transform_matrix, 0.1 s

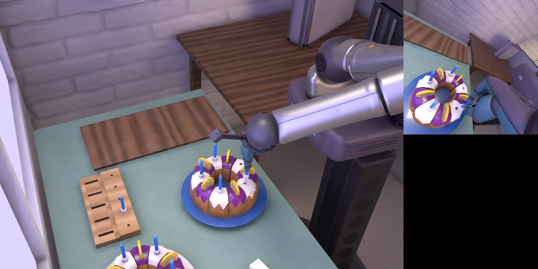R 320 69 165, 0 -1 -100, -31 -95 0, 0, tips 15 35 124, 16 55 126, 6 43 71, -10 40 63, -22 40 58. Base. Camera 658 795 945, -21 -73 -65, -96 29 0
matrix: 0.951 -0.309 0.004 0.320 -0.309 -0.951 -0.006 0.069 0.005 0.004 -1.000 0.165; gripper: 0.000; thumb: 0.015 0.035 0.124; index: 0.016 0.055 0.126; middle: 0.006 0.043 0.071; ring: -0.010 0.040 0.063; little: -0.022 0.040 0.058
base: 0.000 0.000 0.000

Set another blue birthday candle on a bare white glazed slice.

matrix: 0.951 -0.309 -0.004 0.320 -0.309 -0.951 -0.032 0.068 0.006 0.032 -0.999 0.153; thumb: 0.015 0.038 0.124; index: 0.016 0.052 0.126; middle: 0.006 0.043 0.072; little: -0.021 0.040 0.058
